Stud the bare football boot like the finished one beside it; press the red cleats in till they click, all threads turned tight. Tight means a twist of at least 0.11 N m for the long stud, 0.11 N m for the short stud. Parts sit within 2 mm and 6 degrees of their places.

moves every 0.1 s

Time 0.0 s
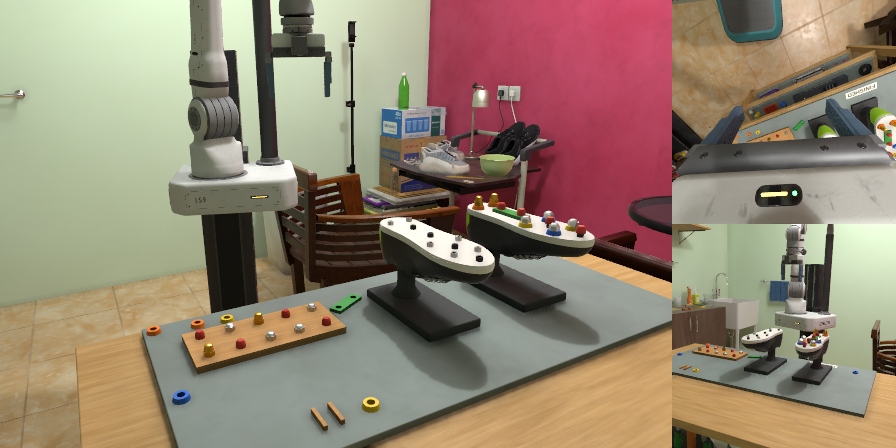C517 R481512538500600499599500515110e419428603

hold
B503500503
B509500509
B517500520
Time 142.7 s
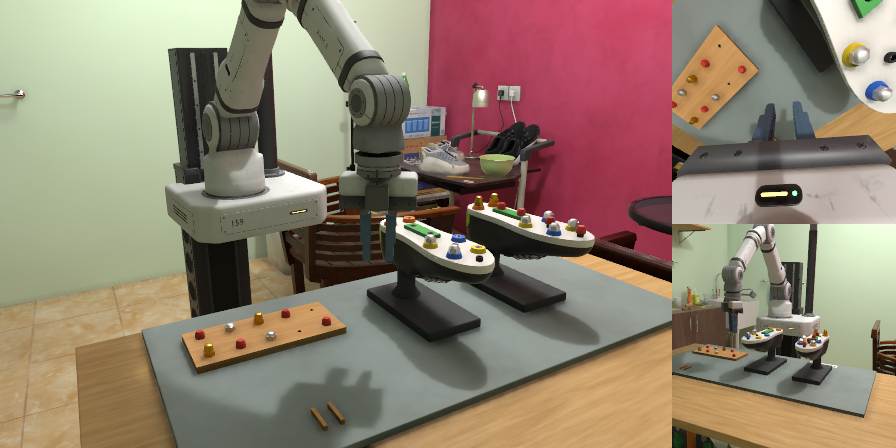C517 R515567431500600500600500495023e476455497

R456521502500456500500
R456521501500456500500
R456521501500456500500
R456521502500456500500
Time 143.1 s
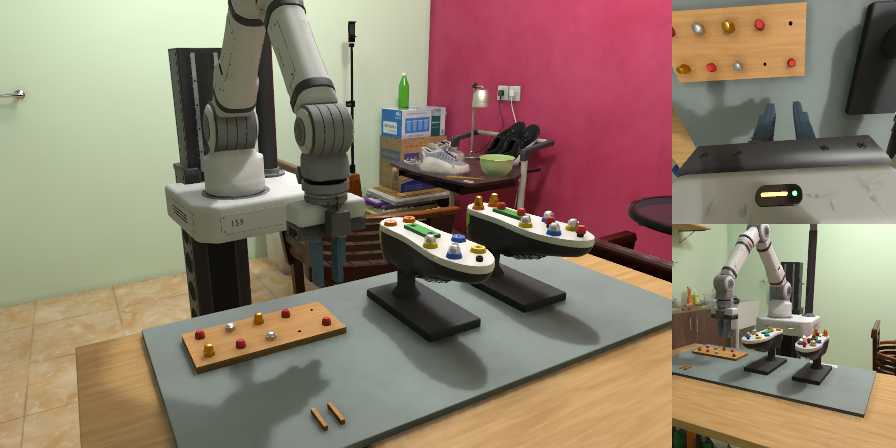C517 R495577431500600500582500557023e468454494

R457521502500456500500
R458522501500456500500
R463523501500456500500
R469523501500457500500
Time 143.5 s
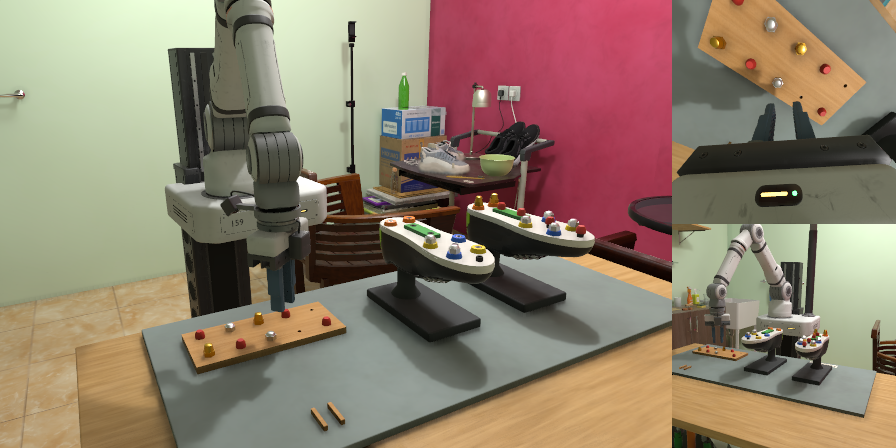C517 R478587432500600500530500595023e460456489

R480520501500466500500
R490515500500477500500
R497508500499488500500
R499503501
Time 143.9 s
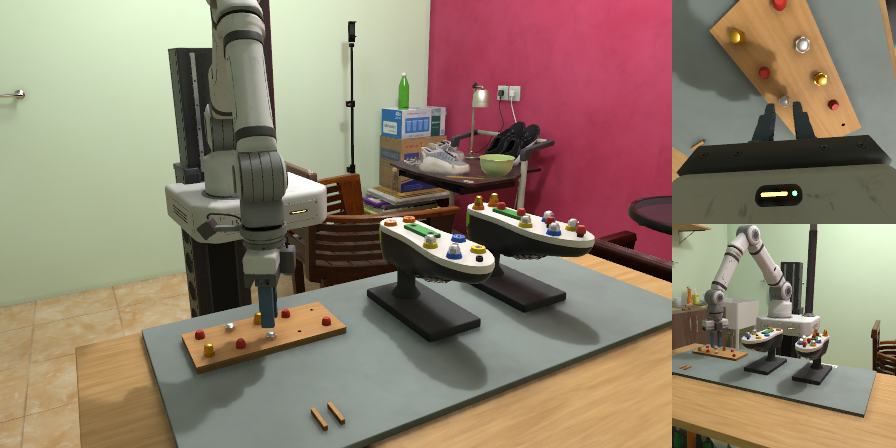C517 R474592431500600500501500600023e458459485

R500501501500499500500
hold
hold
hold
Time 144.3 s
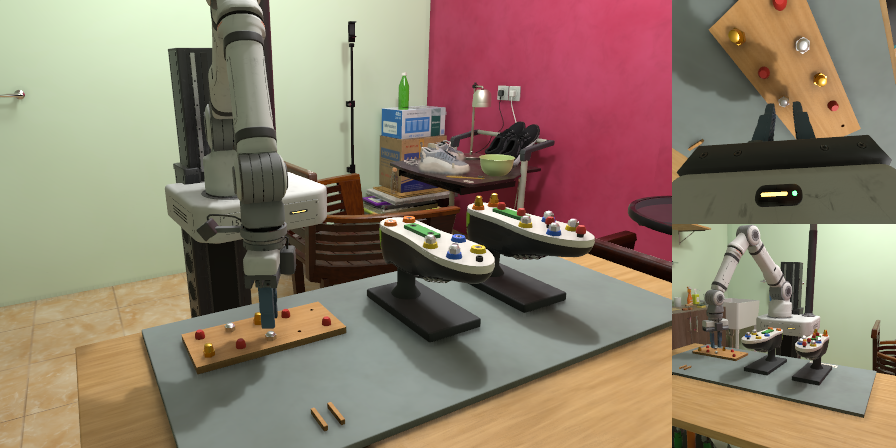C517 R474593432500600500500500600023e459459485

R500507500500502500500
R500514499500503500500
R499515499500502500500
R499512500
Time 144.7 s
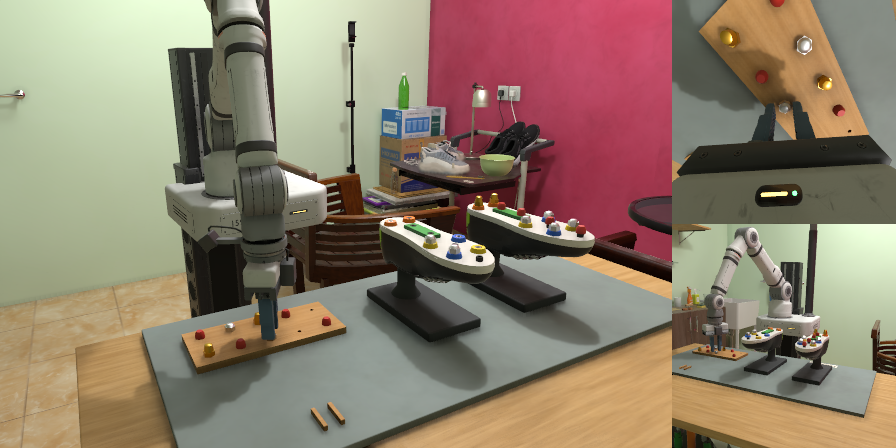C517 R474598431500600500503500600023e459462482

R500507501
R500505500
hold
hold
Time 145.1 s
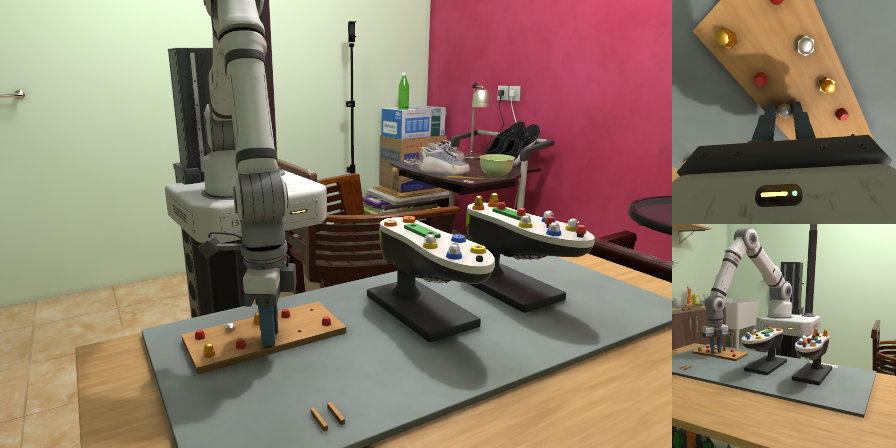C517 R474600431500600500503500600023e460464481

R500499501500500500477
hold
hold
R500500500
hold
